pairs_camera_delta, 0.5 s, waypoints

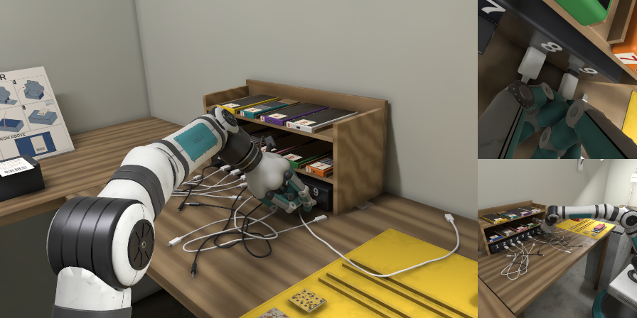R 133 98 992, 71 62 35, 25 24 -94, 4, tips 0 -4 139, -21 7 91, 4 12 147, 14 2 115, 8 -7 117. Base. Camera 459, -7 -94 -34

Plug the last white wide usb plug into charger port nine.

position x=+4 y=+0 z=+4 rotation rx=-1.0 ry=+0.5 rz=-0.9 grip=-4 thumb thumb_x=+0 thumb_y=+2 thumb_z=-2 index index_x=+1 index_y=-1 index_z=+3 middle middle_x=+1 middle_y=-5 middle_z=-1 ring ring_x=-2 ring_y=-7 ring_z=-6 little little_x=+3 little_y=+6 little_z=-6 | base forward=+0 left=+0 turn_left=+0.0
